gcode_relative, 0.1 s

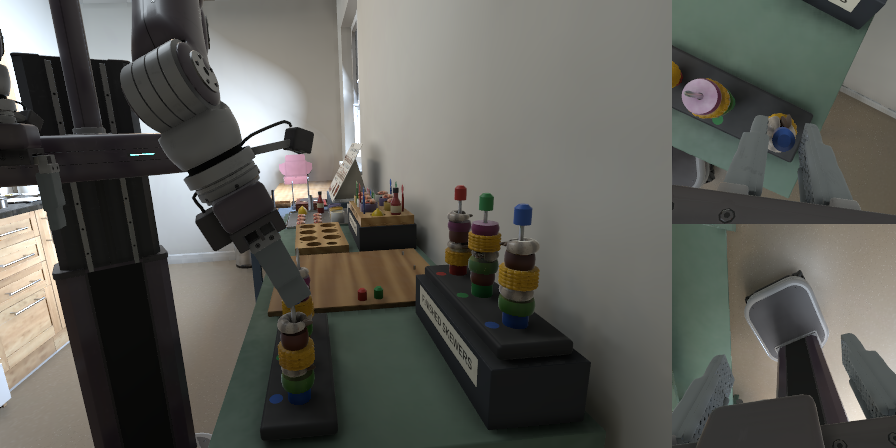R 310 -115 230, 0 0 -100, -26 -97 0, 94. L 583 142 164, 10 40 -91, 97 -25 0, 28. Base. Camera 921 -23 317, -81 55 -23, 57 82 -4

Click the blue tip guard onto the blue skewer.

T2 G91 G1 X0.2 Y0.9 Z5.4
